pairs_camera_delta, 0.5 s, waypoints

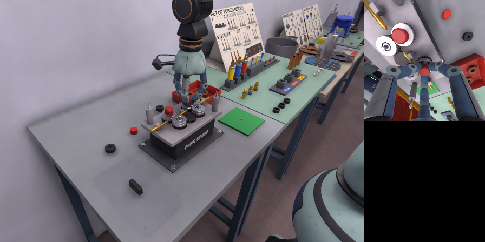R 18 -67 672, -3 81 58, 23 -56 79, 17, tips 0 -16 145, 14 9 145, -15 9 145. Base. Camera 467, 3 -81 -59

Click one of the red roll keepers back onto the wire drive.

position x=+0 y=-2 z=-1 rotation rx=+0.1 ry=+0.0 rz=+0.0 grip=+14 thumb thumb_x=+0 thumb_y=-8 thumb_z=+1 index index_x=+7 index_y=+4 index_z=+1 middle middle_x=-7 middle_y=+3 middle_z=+1 | base forward=+0 left=+0 turn_left=+0.0
